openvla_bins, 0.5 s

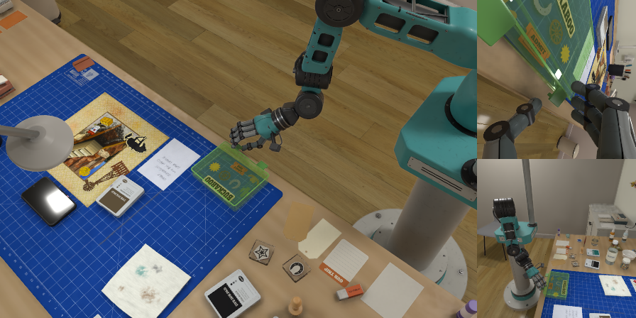R 5 -44 1252, -79 45 41, -60 -41 -69, 33, tips 0 -25 122, 19 24 123, 0 23 123, -19 23 123. Camera 1020, -6 -59 -81

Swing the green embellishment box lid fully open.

120 136 123 126 113 129 82 128 128 128 128 128 128 128 128 128 128 128 128
